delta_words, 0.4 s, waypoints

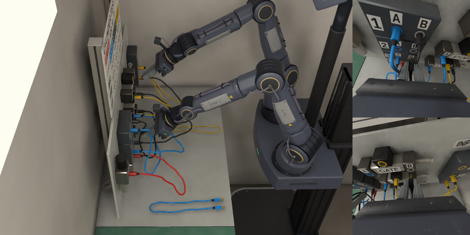R -118 1131 1375, -74 67 -5, -1 6 100, 13. L -114 1225 1142, -74 67 7, 0 -11 99, 13. Base. Camera 1466, 0 71 71, 100 0 0

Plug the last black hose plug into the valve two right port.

R right 0 close 13 L left 4 down 1 tipaway 0 close 13 B501500500
